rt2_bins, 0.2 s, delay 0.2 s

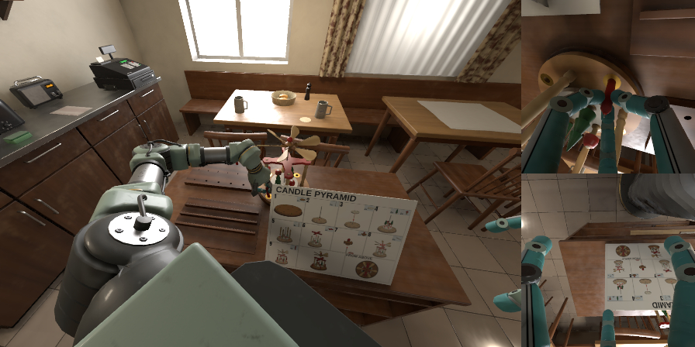R 402 -205 391, 0 0 -100, 0 100 0, 142, tips 0 -82 147, 71 41 147, -71 41 147. L 496 359 82, 29 -17 -94, -82 47 -33, 10, tips 0 12 146, 11 -7 146, -11 -7 146. Base. Head 40 44. Camera 89 54 670, 55 46 -69, 64 -77 0

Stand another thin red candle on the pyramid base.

0 128 128 128 128 128 128 0 128 128 128 128 128 128 128 128 128 130 127 126 128 128 128 255 128 128 128 128 128 128 128 128 128 128 128 128 128 128
